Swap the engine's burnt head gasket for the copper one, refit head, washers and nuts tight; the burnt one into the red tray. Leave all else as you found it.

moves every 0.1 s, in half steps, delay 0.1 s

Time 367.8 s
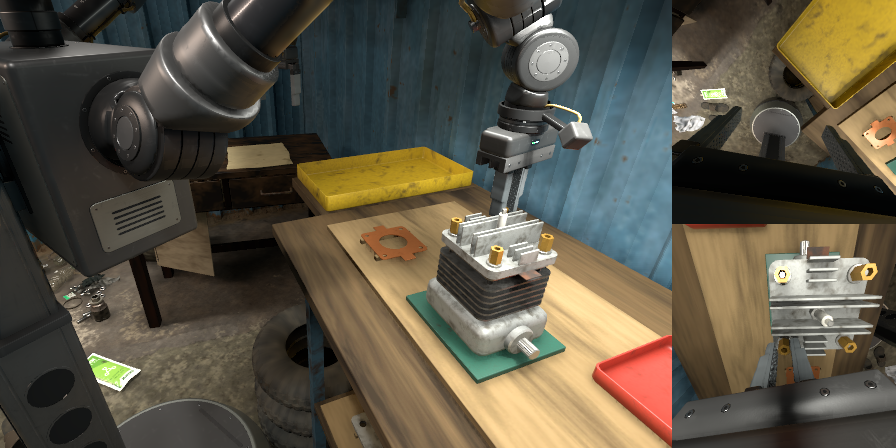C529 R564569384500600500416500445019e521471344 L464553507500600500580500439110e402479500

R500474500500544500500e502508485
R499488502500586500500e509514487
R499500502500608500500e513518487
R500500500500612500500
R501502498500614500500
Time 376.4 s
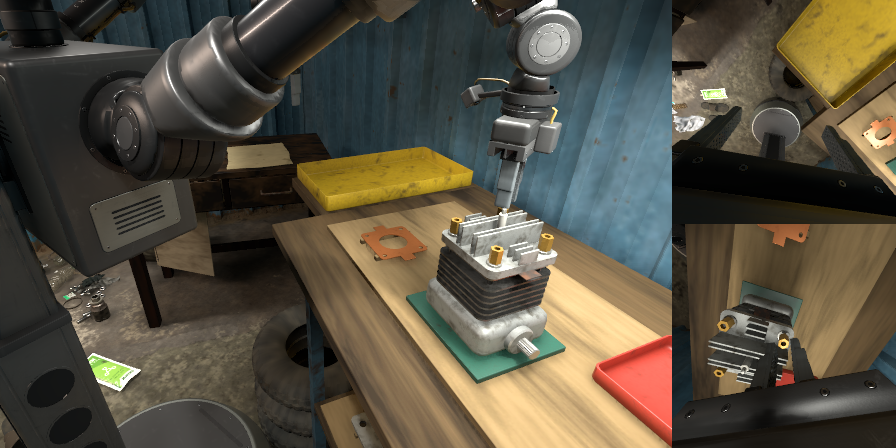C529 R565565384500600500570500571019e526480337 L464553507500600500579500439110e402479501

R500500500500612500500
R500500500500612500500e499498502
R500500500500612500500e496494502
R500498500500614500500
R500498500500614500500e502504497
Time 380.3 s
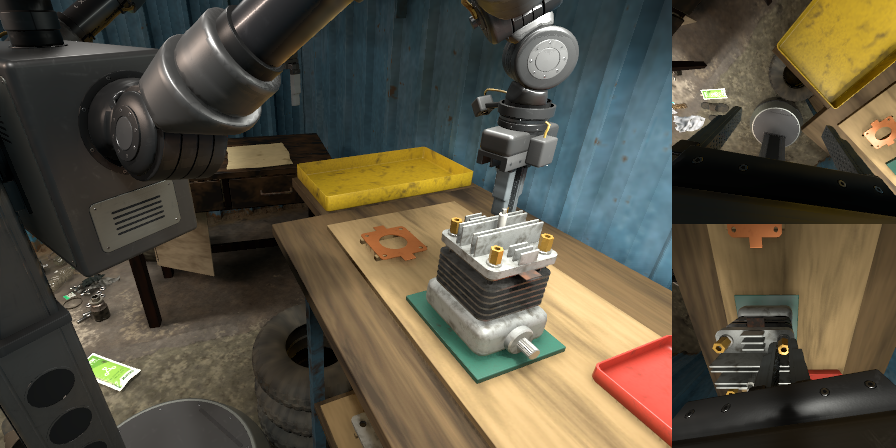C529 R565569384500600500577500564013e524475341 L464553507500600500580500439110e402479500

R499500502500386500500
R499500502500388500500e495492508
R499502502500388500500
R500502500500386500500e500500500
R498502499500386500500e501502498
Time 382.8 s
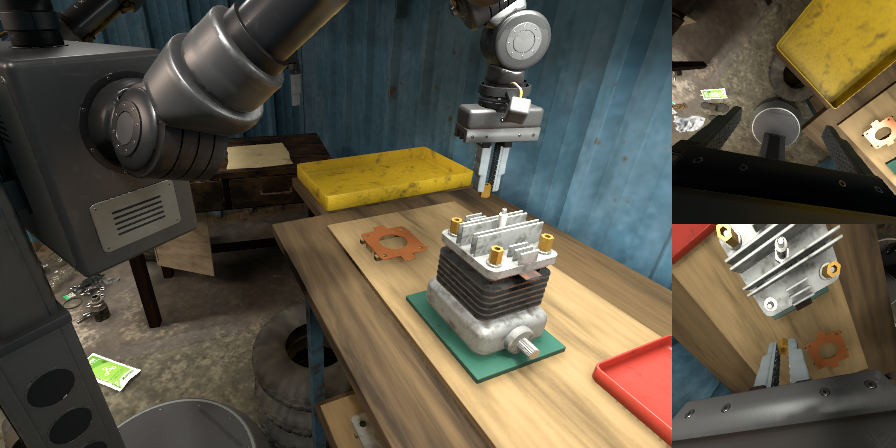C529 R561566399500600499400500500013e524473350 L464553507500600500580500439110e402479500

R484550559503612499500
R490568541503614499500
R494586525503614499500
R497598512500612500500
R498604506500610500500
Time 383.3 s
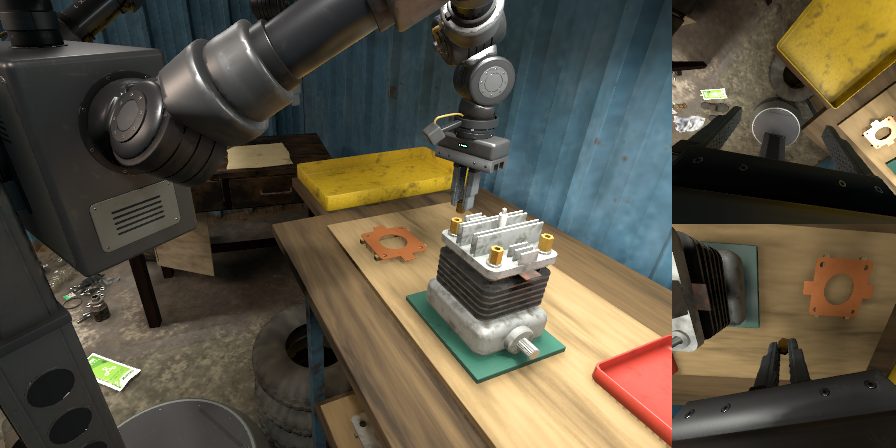C529 R558582411500600500447500585013e533483360 L464553507500600500579500439110e402479500

R499606502501608498500
R498598499501598498500
R499582497503580499500
R500558500503548499500
R498536499500522500510
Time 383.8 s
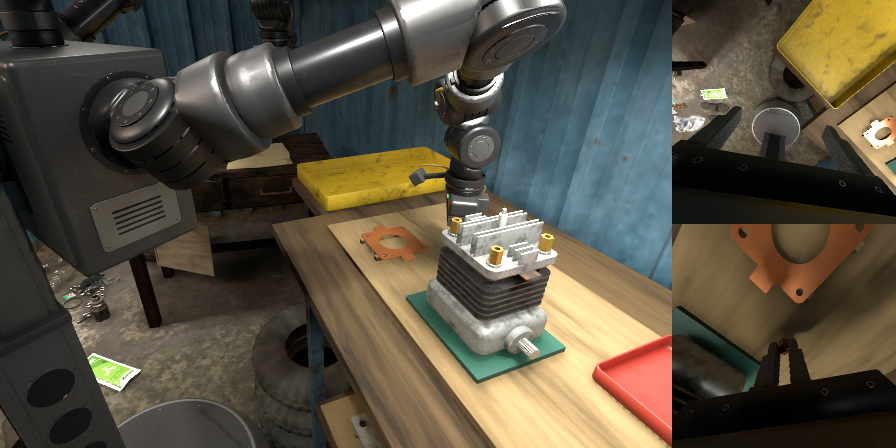C529 R558607412500600500527500596013e541500363 L464553507500600500580500439110e401479501

R500516500
hold
hold
R500500500
hold
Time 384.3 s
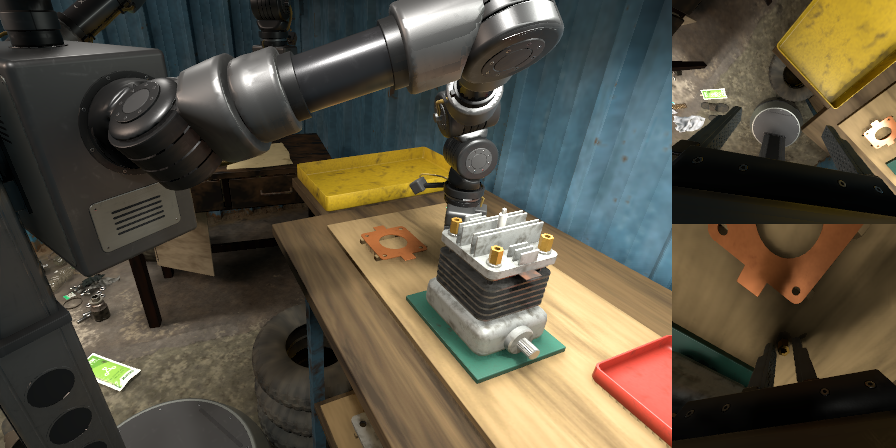C529 R558610412500600500531500595023e543503364 L464553507500600500580500439110e402479500

hold
hold
hold
R500476500500506500500
R500450500500516500500
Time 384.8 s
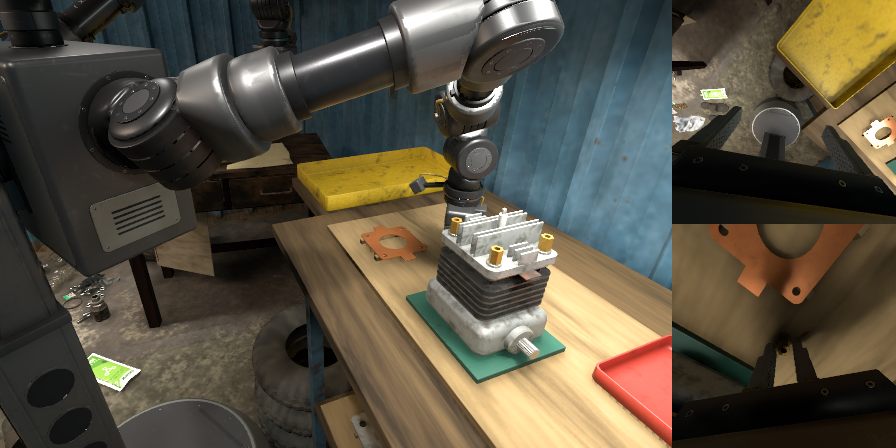C529 R558610412500600500531500595023e543503364 L464553507500600500580500439110e402479500

R497418501500540500500
R497398501500566500500
R498386499500582500500
R499388494500586500497
R496390483500594500500
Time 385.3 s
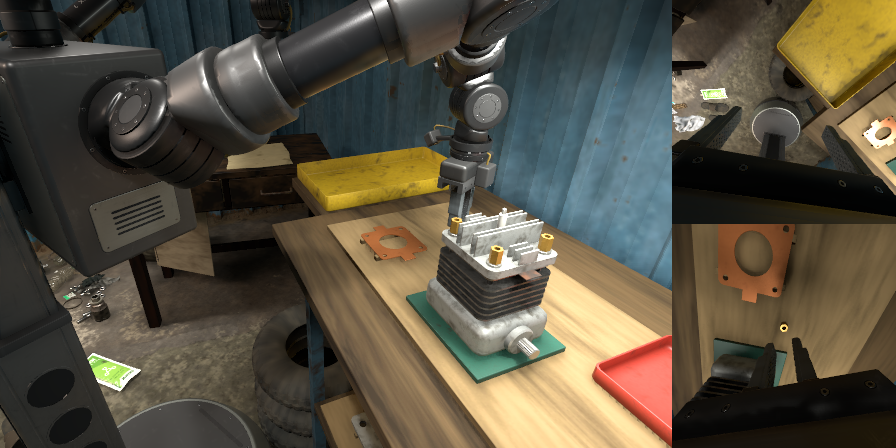C529 R558586412500600500573499568023e538493358 L464553507500600500580500439110e402479500

R489398465499602502500e469452459
R481418436499608502500e459446441
R474442410497608501500e450448423
R470470395499598502500e452468408
R471488389499590502500e454482402
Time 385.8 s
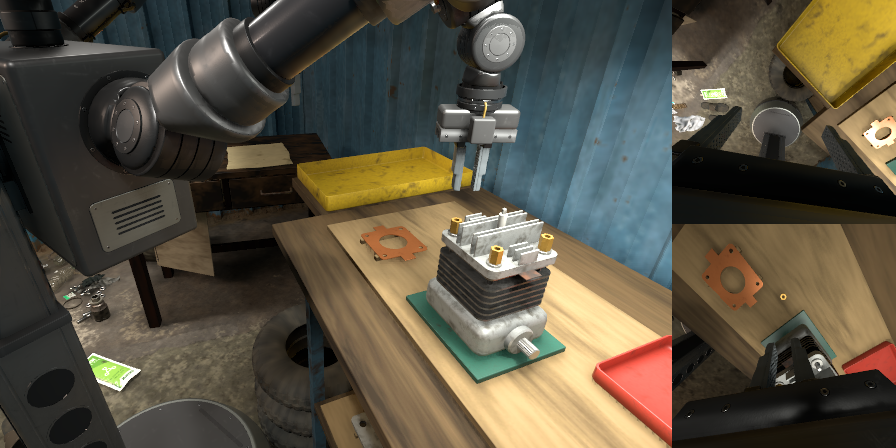C529 R553565397501600500599499484020e529481344 L464553507500600500580500439110e402479501

R478500386499586502500e451488405
R484502383499586502500e449494408
R496500384500584500500e446496418
R509500389498580499500e453502429
R518500409497564501500
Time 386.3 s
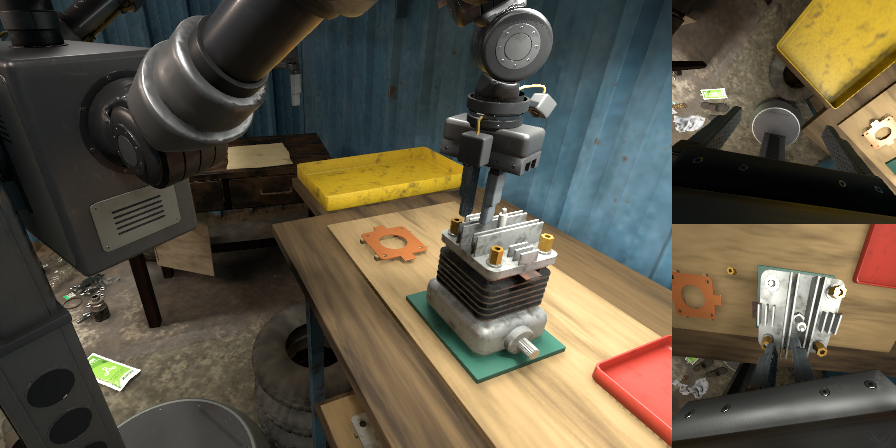C529 R550564368501600501561500421020e516478320 L464553507500600500580500439110e402479501

R519502436499546502500
R514502464497526501500
hold
hold
R497498501500500500500
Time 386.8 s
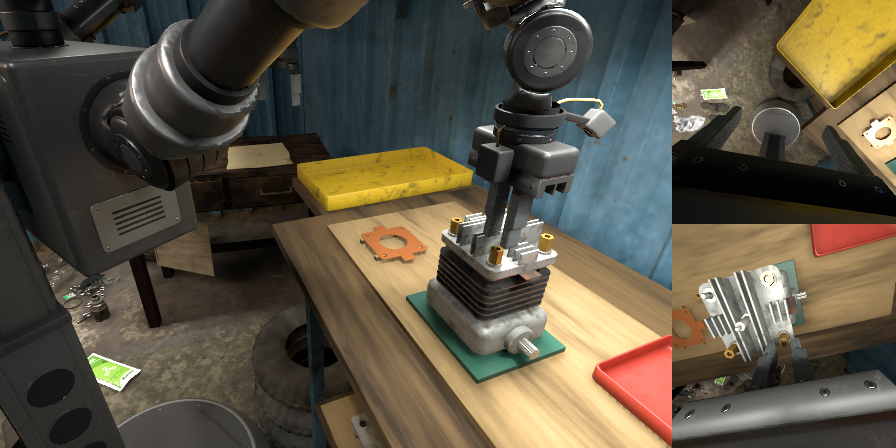C529 R553565357500600500536500407020e511480312 L464553507500600500580500439110e402479500

R500500500
R501506498
R500518500
R499524502
R500526500
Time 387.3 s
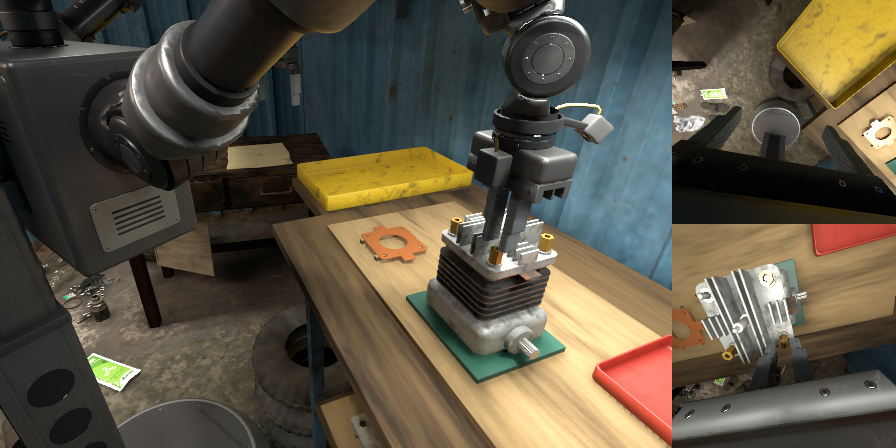C529 R552567357500600500536500407020e512481312 L464553507500600500579500439110e402479500

R500522500
hold
hold
hold
R500498500500500500480
hold
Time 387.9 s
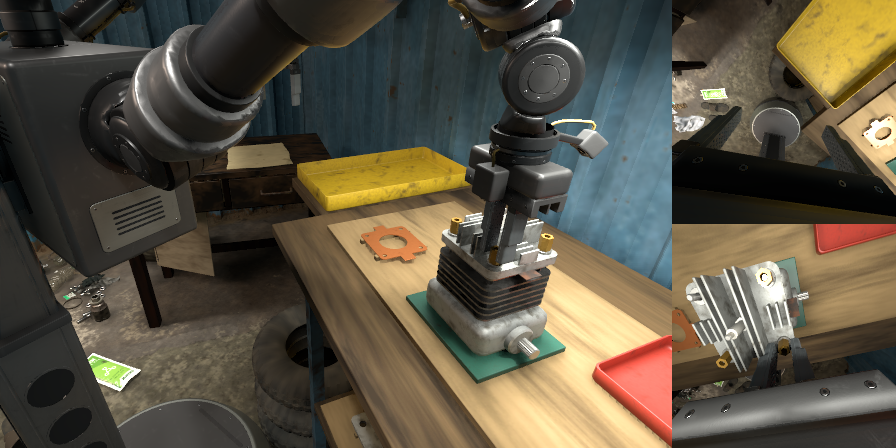C529 R552570357500600500536500407020e514483312 L464553507500600500580500439110e402479500

hold
hold
hold
hold
R500500500500454500500
R500500500500410500500
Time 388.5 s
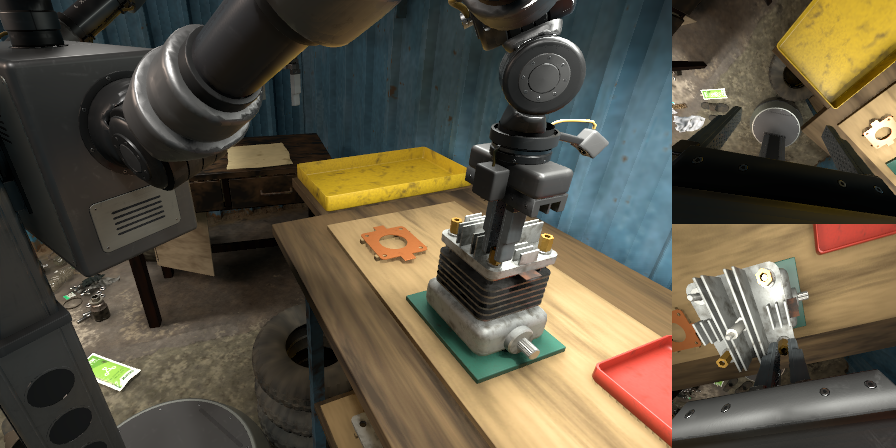C529 R552570357500600500539500408013e514483312 L464553507500600500580500439110e402479500

R500500500500388500500
R500500500500386500500
R500500500500388500500e492482509
R500500500500386500500
R500500500500388500500
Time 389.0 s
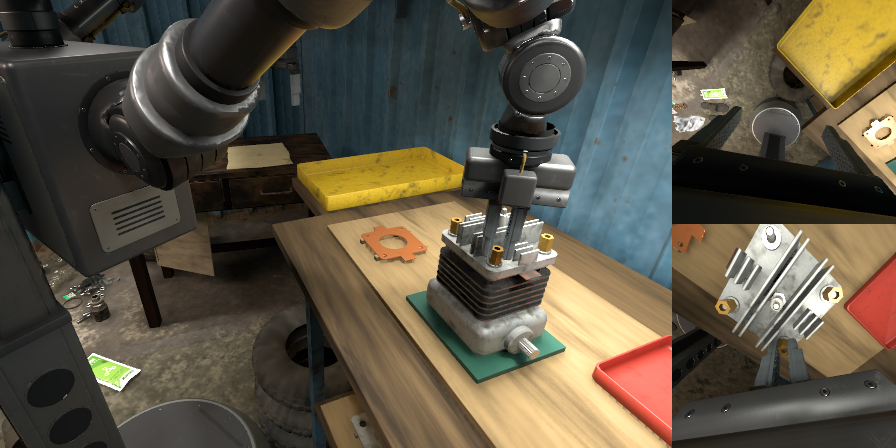C529 R552570357500600500598500481013e512480313 L464553507500600500579500439110e402479500

R500500500500386500500
R500500500500386500500
R500500500500386500500
R500500500500388500500
R500500500500388500500e492482512
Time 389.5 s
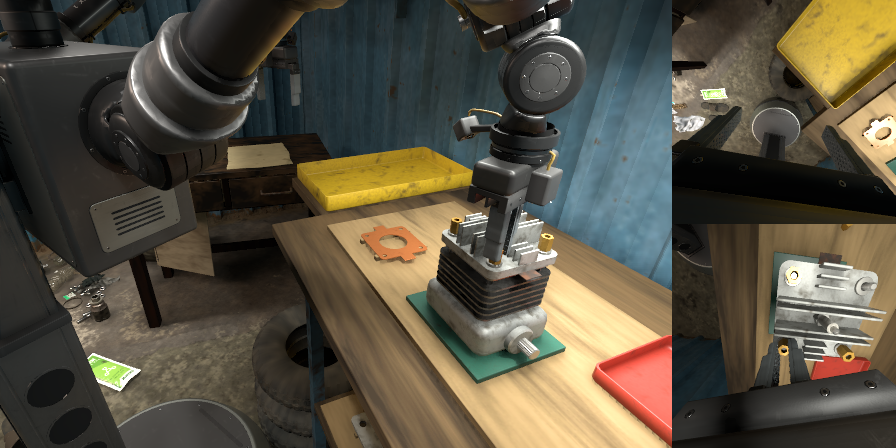C529 R552570357500600500568500573013e511477316 L464553507500600500580500439110e402479500

R500500500500386500500
R500500500500388500500
R500500500500388500500
R500500500500388500500
R500500500500388500500
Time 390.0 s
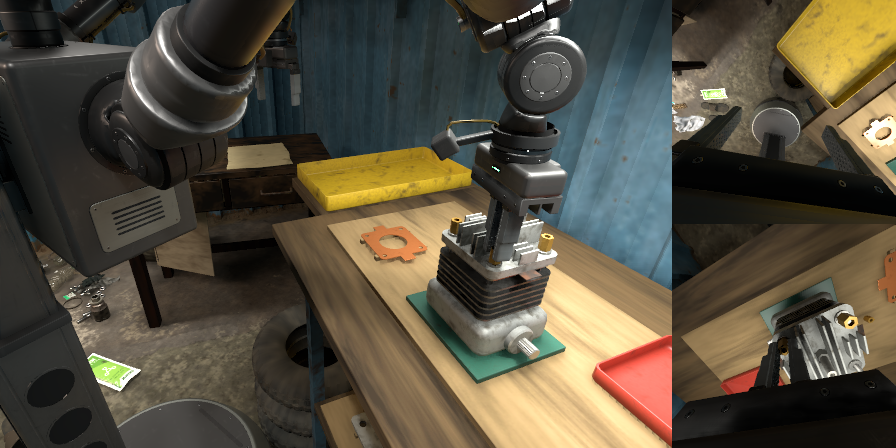C529 R552570357500600500474500597013e510473319 L464553507500600500580500439110e402479500

R500500500500386500500
R500500500500386500500
R500500500500388500500
R500500500500386500500e499498502
R500500500500384500500
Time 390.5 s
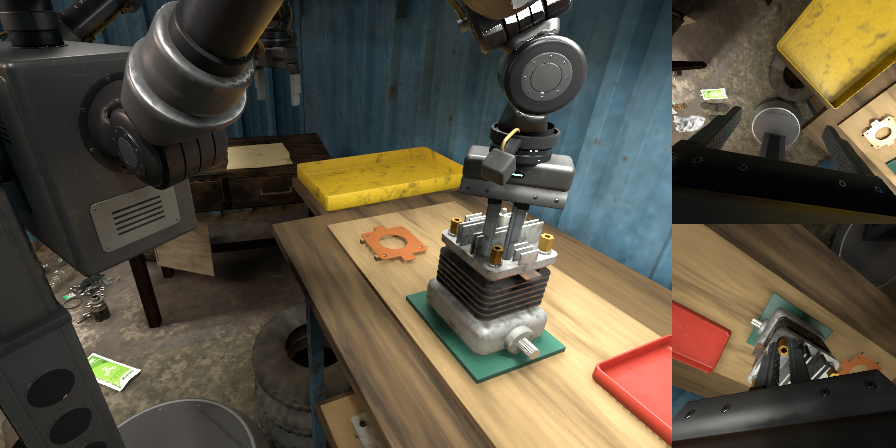C529 R552570357500600500405500530013e508470321 L464553507500600500580500439110e402479500

R500500500500386500500
R500500500500394500510
R500500500500432500506
R500500500500474500500
hold
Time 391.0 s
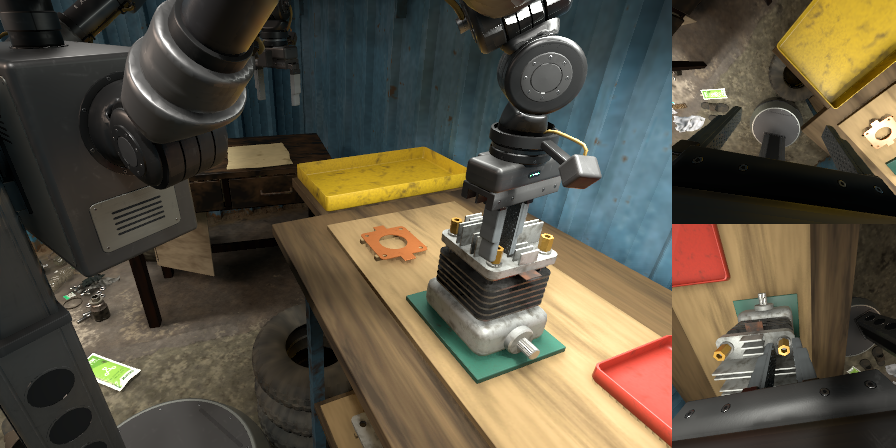C529 R553570357500600500413500451021e508468323 L464553507500600500580500439110e402479500

R498496499
R500480500e496502488
R499464502500508500500e491504480
R499472502500544500500e496508481
R498490499500584500500
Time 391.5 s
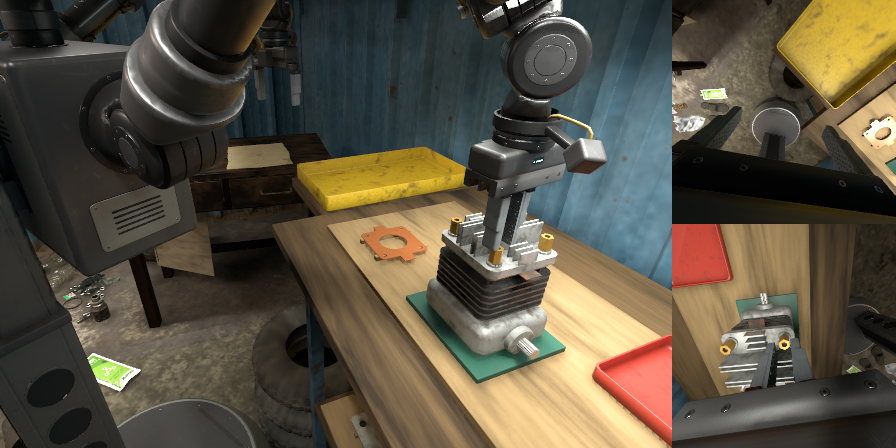C529 R553566357500600500410500456019e507469321 L464553507500600500580500439110e402479500

R500500500500606500500
R502500501500612500500
R500500500500612500500
R500498500500612500500
R498498499500614500500
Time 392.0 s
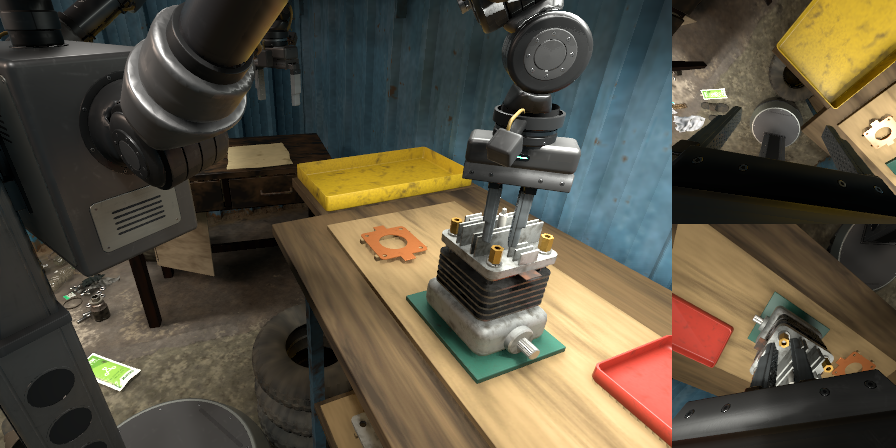C529 R553565357500600500412500547019e508472317 L464553507500600500580500439110e402479501

R500500500500614500500
R500502500500614500500
R500500500500612500500
R499500502500612500500
R499500502500612500500e500500500
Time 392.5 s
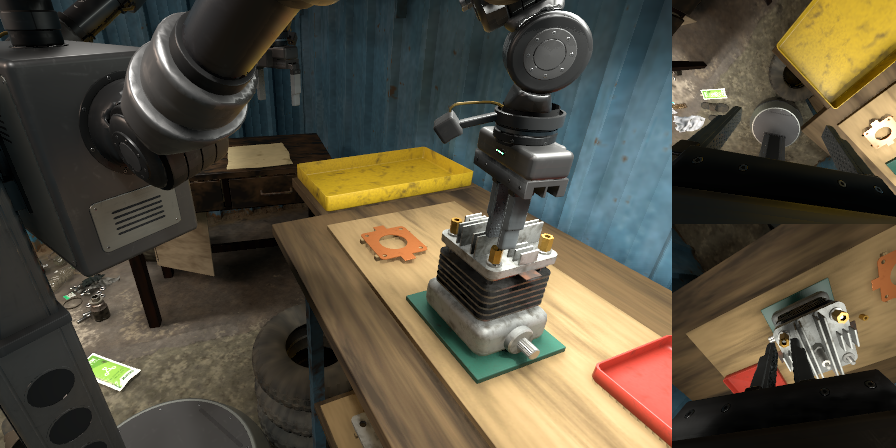C529 R553565357500600500493500600019e510476314 L464553507500600500580500439110e402479501

R498500499500612500500
R498498499500612500500
R500498500500614500500
R500500500500614500500
R500502500500614500500
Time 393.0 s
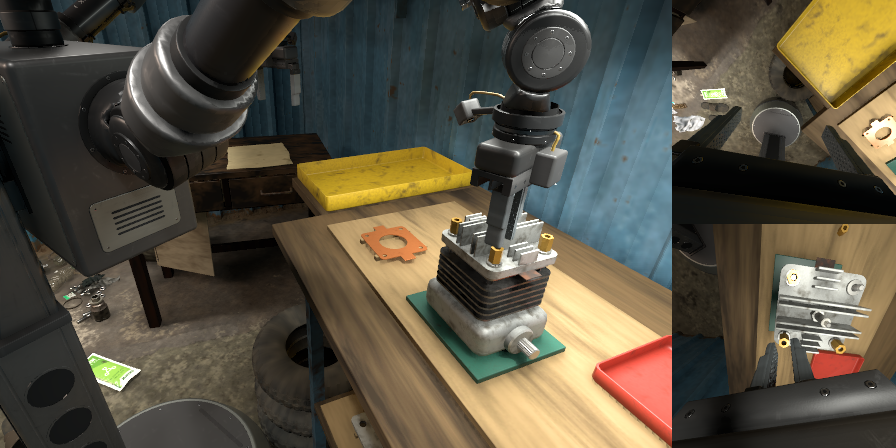C529 R552565357500600500580500559019e510478313 L464553507500600500580500439110e402479500

R500500500500614500500e500500500
R499498502500612500500
R497498501500612500500e495486508
R500500500502612501500e494488506
R501500498500614500500
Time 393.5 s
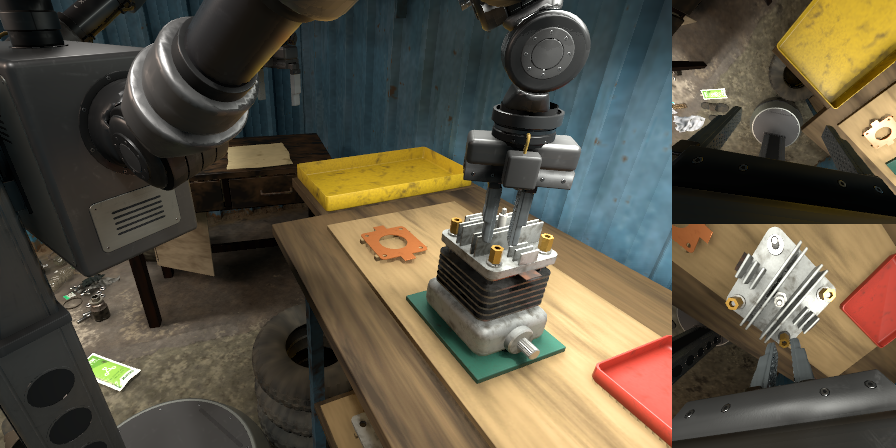C529 R552565357500600500593500463019e511479313 L464553507500600500580500439110e402479500

R500500500500612500500
R500500500500612500500e503508495
R500500500500612500500e495492504
R497502501500606500500
R497518501500568500500
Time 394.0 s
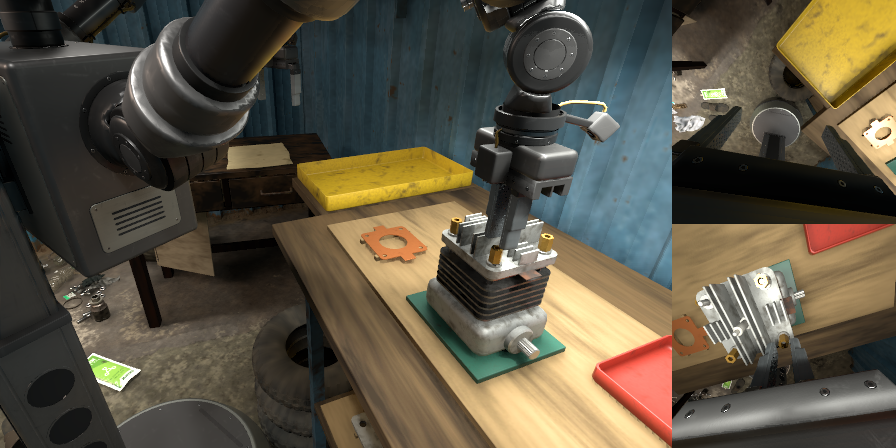C529 R553565356500600499519499402019e511479313 L464553507500600500579500439110e402479500

R499534502
R501532498500504500500
R502526501502500501482
hold
hold
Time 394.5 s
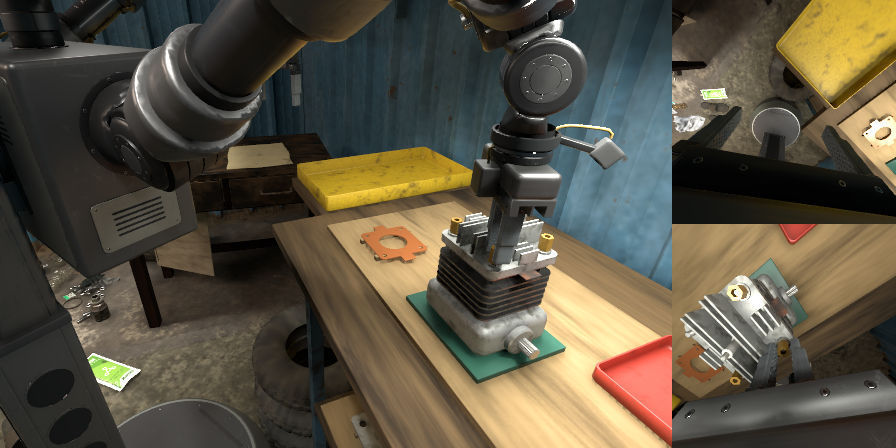C529 R553571356500600500498500400019e513482312 L465553507500600500579500439110e402479500

hold
hold
hold
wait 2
R496496500500454500500e495486508
R496496500500410500500
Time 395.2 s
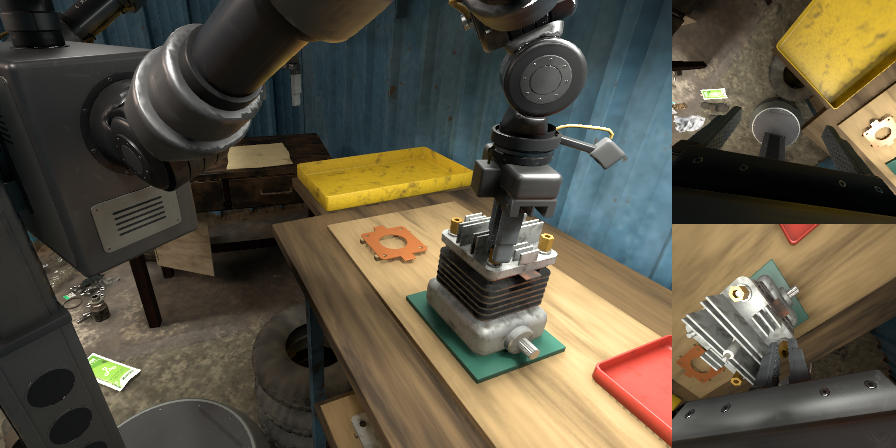C529 R553571357500600500499500400013e513482312 L464553507500600500580500439110e402479500

R496496500498388499500
R496496500498388499500
R497496498500386500500
R497496498499384502500
R497496498498386499500
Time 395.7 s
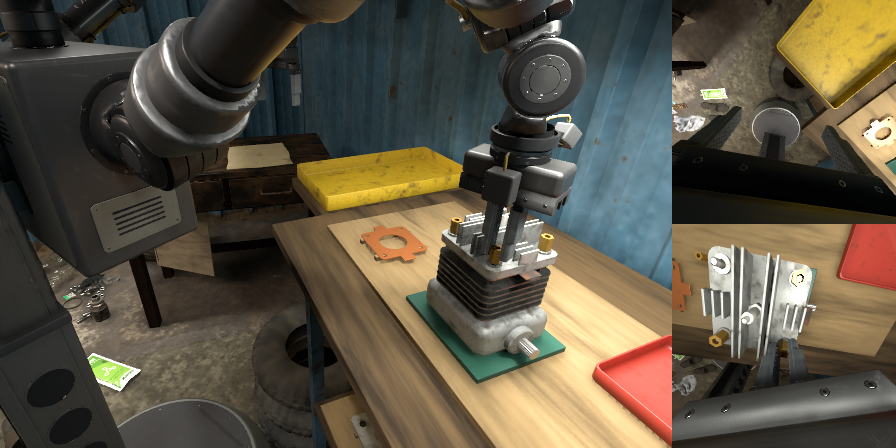C529 R553571357500600501577500437013e512479314 L464553507500600500580500439110e402479500

R498496496498386499500e491478513
R498496496498386499500
R499496497498388499500
R500496496498388499500
R500496496498386499500
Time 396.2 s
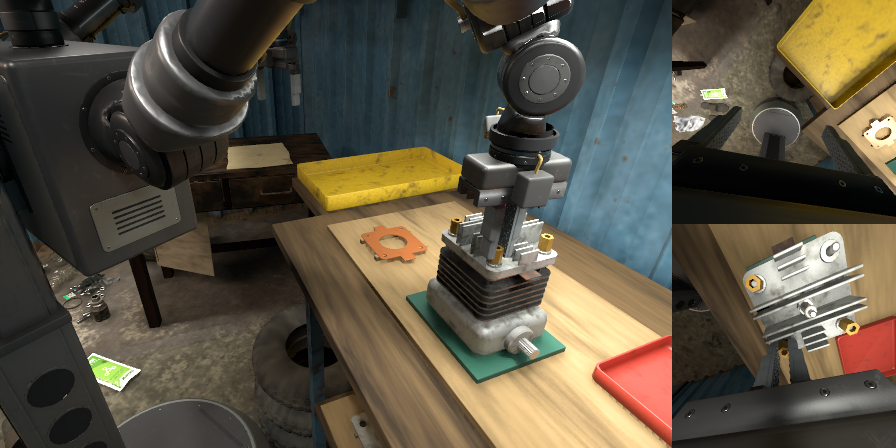C529 R552571357500600501595500532013e510475317 L464553507500600500580500439110e402479500

R502496497498388499500
R502496497498386499500e491478518
R504496498499386497500
R504496498499386497500
R503496499499386497500
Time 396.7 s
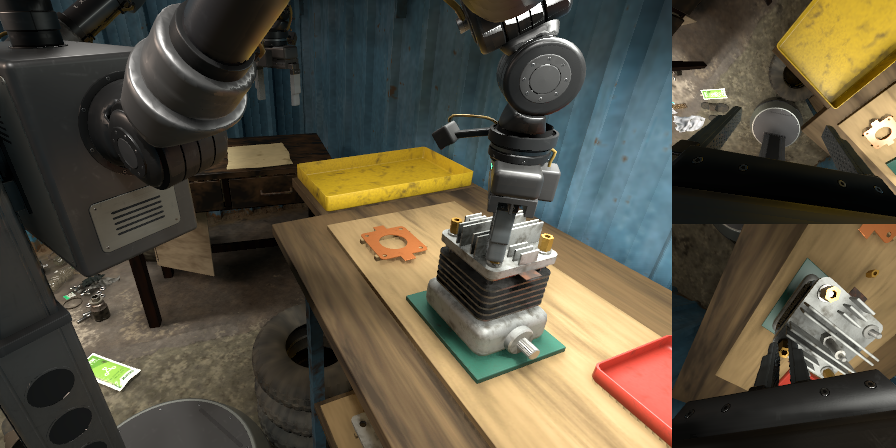C529 R552570357499600500524500597013e509471320 L464553507500600500579500439110e402479500

R503496499501386498500e495494504
R503496502501386498500e499502497
R503496502501388498500 L499500502
R502496504501388498500
R502496504501386498500e498498499
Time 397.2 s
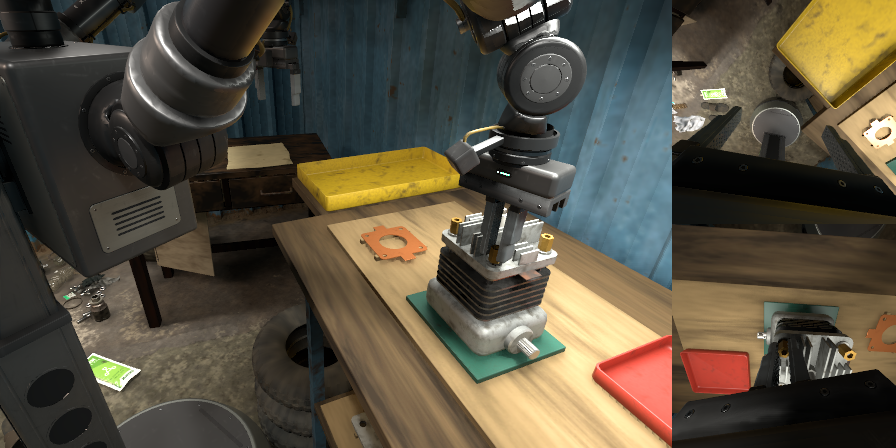C529 R552570356499600500431500572013e508470321 L464553507500600500579500439110e402479500

R502496504501386498500e501506491
R501496506501388498500
R500496504500388500500
R500496504500394500510e502506494
R500496504500432500506
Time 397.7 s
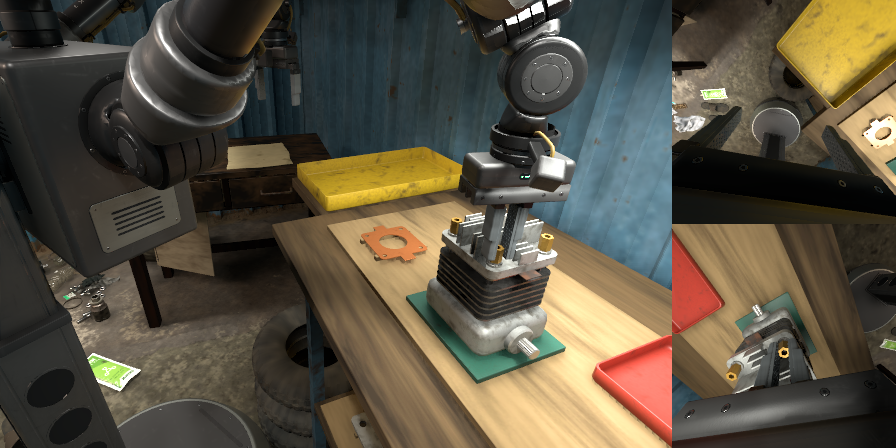C529 R553570356500600499402500479013e508469322 L464553507500600500579500439110e402479501

R498496506502472501500
R498496503
R497494501 L500500500
R498482499
R501468498500508500500
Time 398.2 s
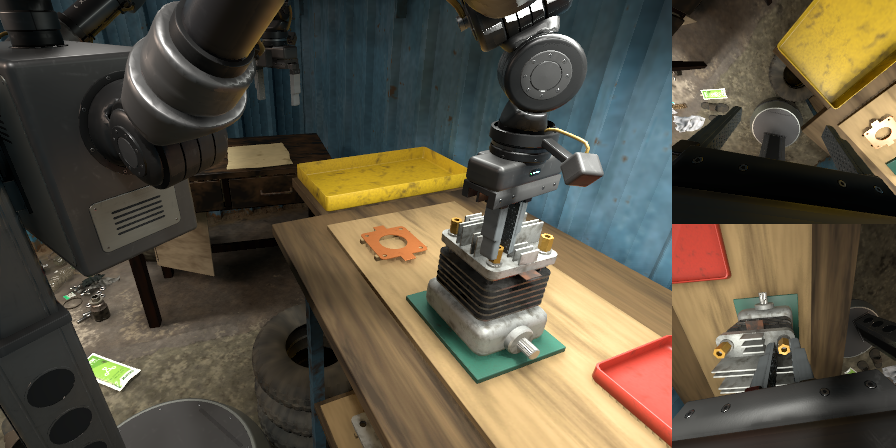C529 R552570357500600500413500451019e509470321 L464553507500600500580500439110e401479500

R500472500500546500500
R497488501500586500500
R498498499500608500500
R502502501500612500500 L500500500
R502502501500612500500
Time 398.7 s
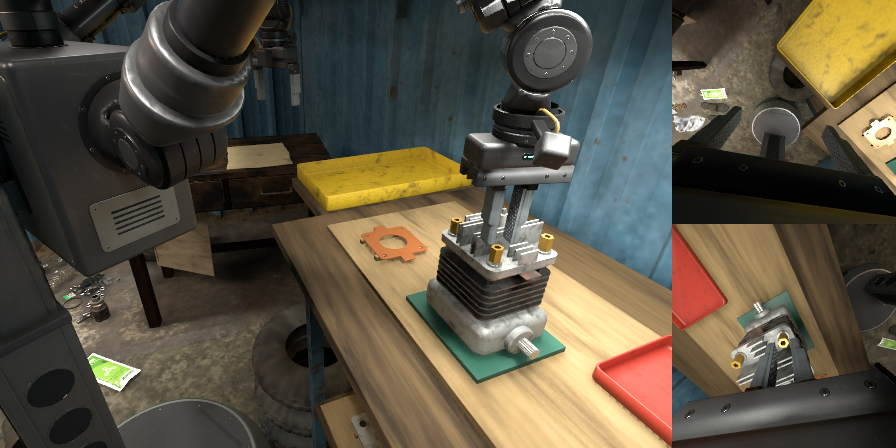C529 R552565357500600500400500499019e507470319 L464553507500600500580500439110e402479500

R500500500500612500500
R498498499500612500500
R498498499500614500500
R500500500500614500500
R500500500500612500500
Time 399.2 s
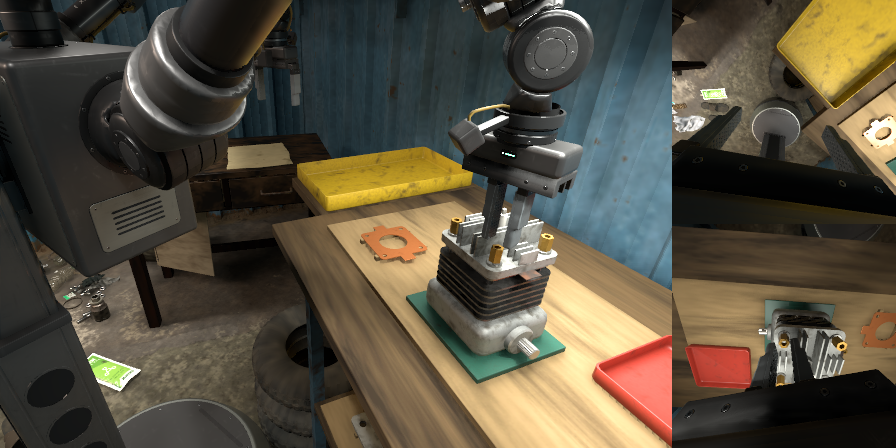C529 R552565357500600500446500584019e508474316 L464553507500600500580500439110e402479501

R500500500500612500500
R499500502500614500500
R499500502500612500500
R498500499500612500500
R500500500500612500500
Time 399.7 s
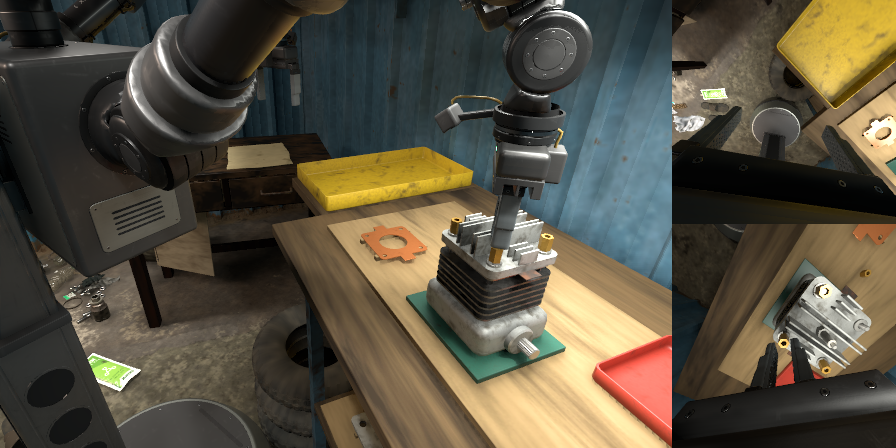C529 R553565357500600500542499591019e510478313 L464553507500600500580500439110e402479501

R500500500499612502500e501496506
R500500500499612502500e496486510
R498498499500614500500
R497498501500614500500
R500500500500612500500e504504498
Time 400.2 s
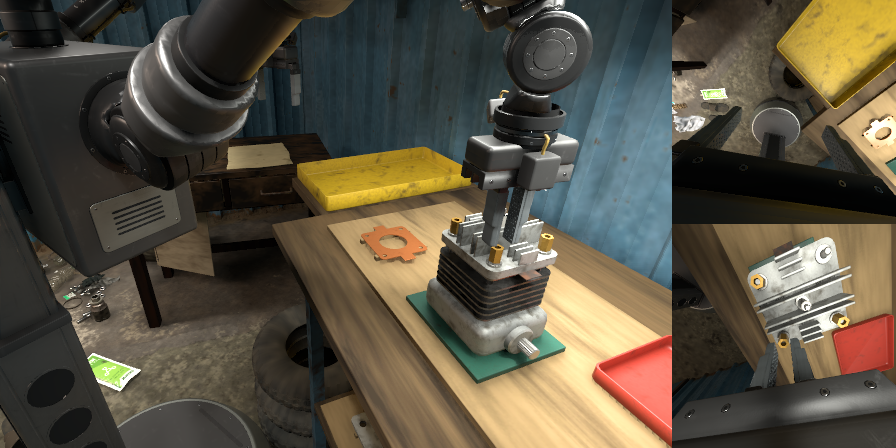C529 R553565357500600500599500513019e510478313 L464553507500600500580500439110e402479500

R501500498500612500500e495488508
R500500500500612500500
R499498502500612500500
R499498502500612500500
R500500500500614500500e504508493
